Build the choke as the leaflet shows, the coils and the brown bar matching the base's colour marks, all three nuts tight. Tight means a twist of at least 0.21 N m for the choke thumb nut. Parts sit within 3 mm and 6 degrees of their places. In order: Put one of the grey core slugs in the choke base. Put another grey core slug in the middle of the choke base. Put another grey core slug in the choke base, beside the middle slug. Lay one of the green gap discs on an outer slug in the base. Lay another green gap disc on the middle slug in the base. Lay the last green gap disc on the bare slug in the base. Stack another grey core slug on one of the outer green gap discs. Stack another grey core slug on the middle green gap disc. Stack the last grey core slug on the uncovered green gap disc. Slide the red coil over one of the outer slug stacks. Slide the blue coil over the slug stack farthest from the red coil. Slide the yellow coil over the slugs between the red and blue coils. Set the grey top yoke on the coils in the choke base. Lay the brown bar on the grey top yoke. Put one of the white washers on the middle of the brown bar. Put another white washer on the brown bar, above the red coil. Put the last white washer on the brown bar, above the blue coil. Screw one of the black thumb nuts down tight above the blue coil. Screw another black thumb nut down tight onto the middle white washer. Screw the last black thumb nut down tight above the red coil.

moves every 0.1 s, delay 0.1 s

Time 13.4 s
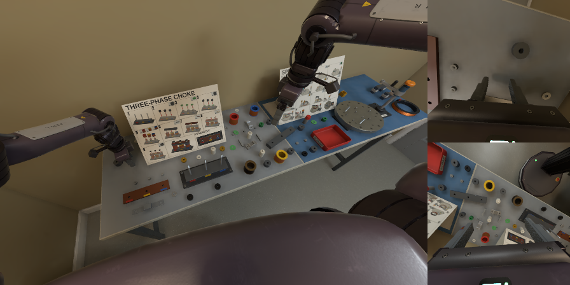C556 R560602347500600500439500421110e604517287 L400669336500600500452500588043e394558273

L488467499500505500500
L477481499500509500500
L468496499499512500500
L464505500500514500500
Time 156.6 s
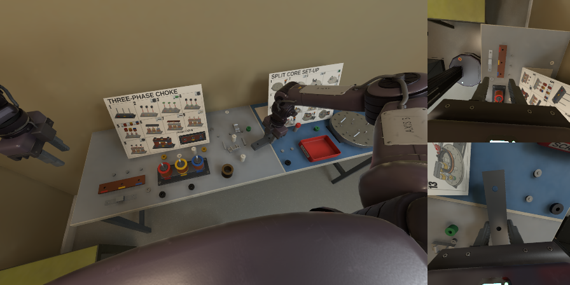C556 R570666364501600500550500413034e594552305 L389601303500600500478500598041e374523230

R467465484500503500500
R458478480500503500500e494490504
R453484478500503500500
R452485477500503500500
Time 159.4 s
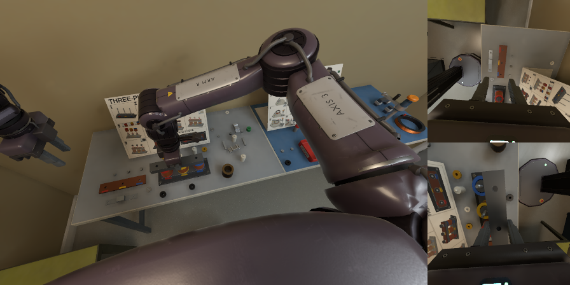C556 R465637316500600500524500403034e534539315 L390602303500600500478500598041e375524231

R501510523501500500500
R501509517
R501505507
R501503499
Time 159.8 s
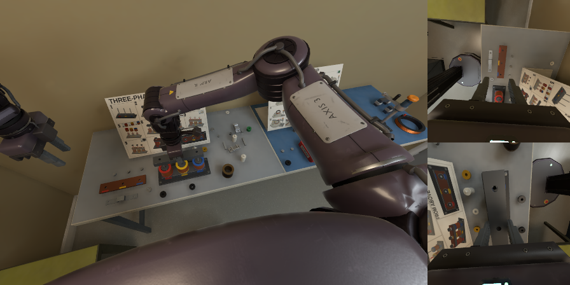C556 R465642325500600500524500403034e532542315 L390602303500600500478500598041e375524231

R501503497
R501506498
R502513499
R502517500
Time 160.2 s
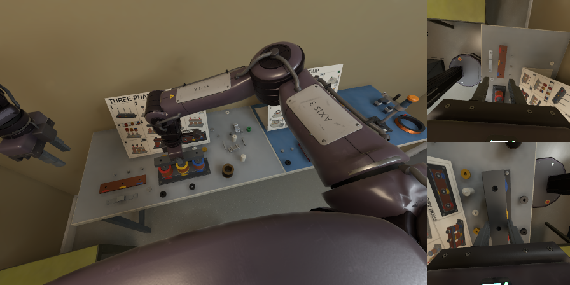C556 R464646326500600500524500403034e531544315 L390601303500600500478500598041e375524231

R502517499e491511497 Le501500504
R501511499e493505498
R502505499
R501503499500500500510
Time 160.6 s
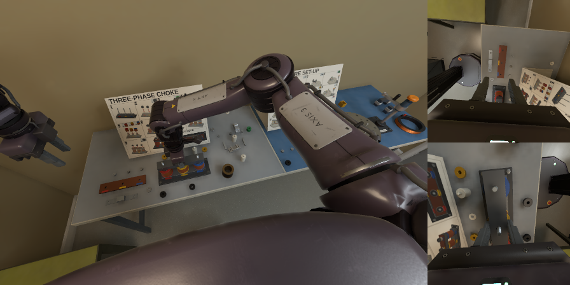C556 R465655326500600500524500403034e529549314 L390602303500600500478500598041e375524231

R502500499500500500509
hold
hold
hold
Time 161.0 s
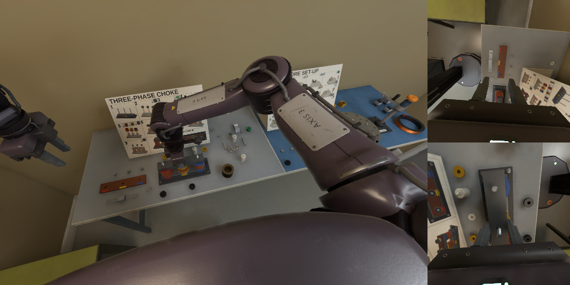C556 R464656326500600500524500403039e528550315 L390602303500600500478500598041e375524231

hold
hold
hold
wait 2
R501489499
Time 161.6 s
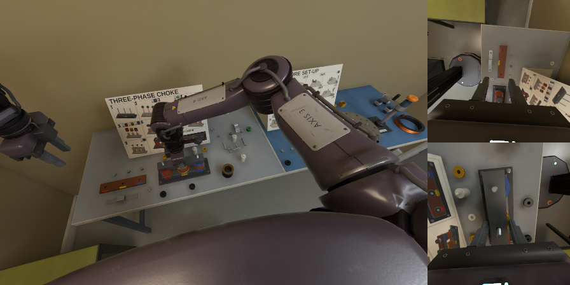C556 R464656326500600500524500403043e529550315 L390602303500600500478500598041e375524231

R502476499
R504463499
R508456499
R520459502
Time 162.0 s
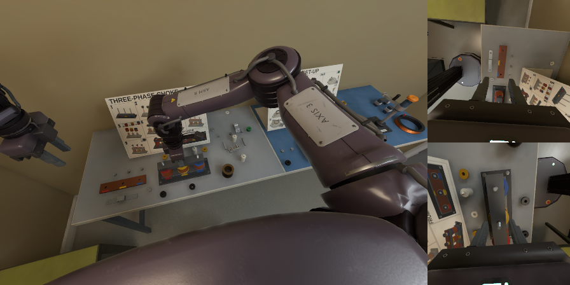C556 R465647326500600500524500403043e532544315 L390602303500600500478500598041e375524231

R534468505e532478504
R543476508e538481503
R547481509e540486501
R548483508e542489499
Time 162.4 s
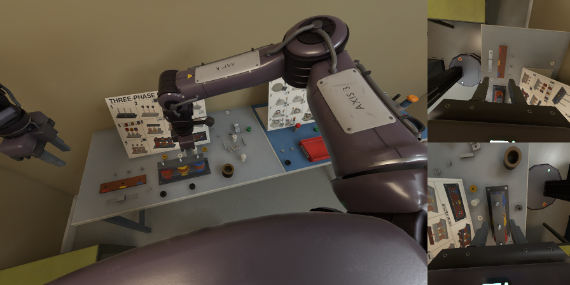C556 R478631329500600501524501403043e546534317 L390602303501600500478500598041e375524231

R548483507e541489496
R547483507
R547484507
R547483508
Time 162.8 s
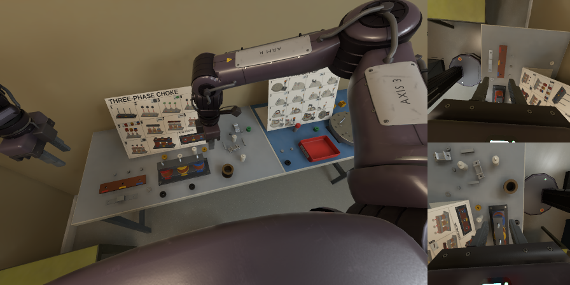C556 R498624332500600500524501403043e566529315 L390602303500600500478500598041e374524231

R548483509
R548484508e533487482
R548484508e529483479 L502501499500500500515
R547482508e530490479 L502510500
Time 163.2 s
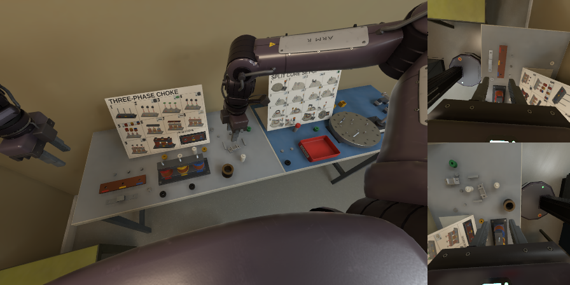C556 R517618336500600500524500403043e584525307 L389602303501600500478500598041e374524231

R547482507e527497481 L503522501
R547483508 L505536503
R547484509 L506547505
R547484508 L506550505500499500500
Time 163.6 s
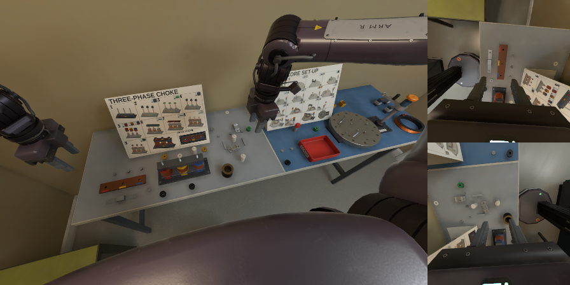C555 R540609340499600500524500403043e598523298 L390612304501600500478500598056e374527234

R545484507 L506550505e500519518
R535487505e510499488 L507550505e499527518
R524491503e503495493 L506550504e500531518
R512495501 L505551504501499500500e502529517
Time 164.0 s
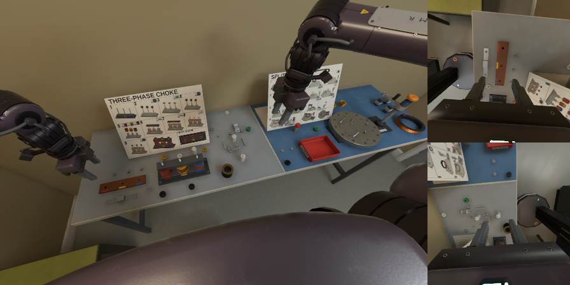C556 R557603343499600500524500403043e607524289 L393632307501600499477501597056e374536242

L505549504e506523520
L504538503
L503526502
L502512501
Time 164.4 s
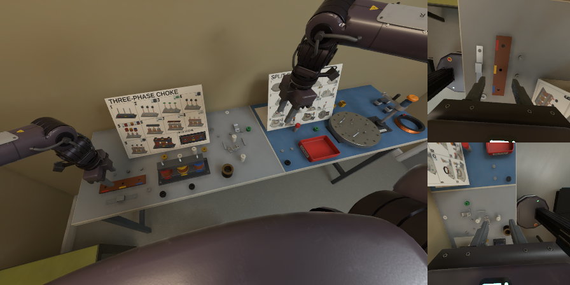C556 R562602344500600500524500403043e608524287 L395656309501600499476501597056e376546249

hold
hold
hold
R500499499
